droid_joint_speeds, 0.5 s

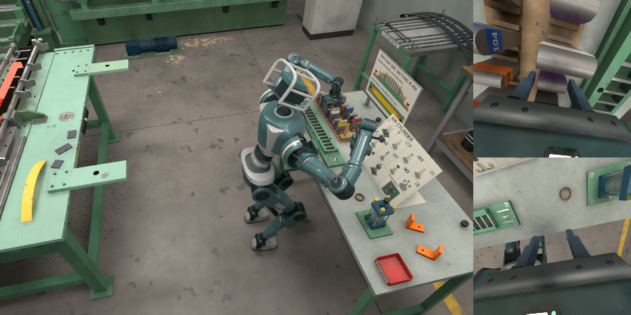R joints 154 73 -115 120 -55 113 -130, 291 -321 1091, -1 0 -100, 0 -100 0, 54. L joints 121 49 -125 102 -73 76 -45, 461 259 905, 0 0 -100, -100 1 0, 63. Torso joints 306. Base. Camera -487 -1217 2229, 14 67 -73, 98 -22 -1

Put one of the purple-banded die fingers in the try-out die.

[0.00, 0.00, 0.00, 0.00, 0.00, 0.00, 0.00, 0.51, 0.01, 0.00, 0.00, 0.00, 0.00, 0.01, 0.01, 0.64, 0.000, 0.000, 0.000, 0.000]
